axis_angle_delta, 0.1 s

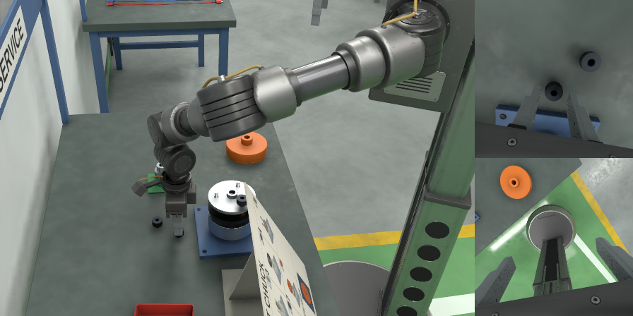R 300 -101 410, 0 0 -100, 0 -100 0, 110. L 508 405 40, 0 0 -100, 36 -93 0, 36. Base. Camera 130 1256 957, 21 -76 -61, -96 -29 3

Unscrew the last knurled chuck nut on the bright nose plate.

right position: -0.1 0.0 0.0
left position: -0.3 -0.1 3.8; rotation: 0.00 0.00 -1.00 19.5
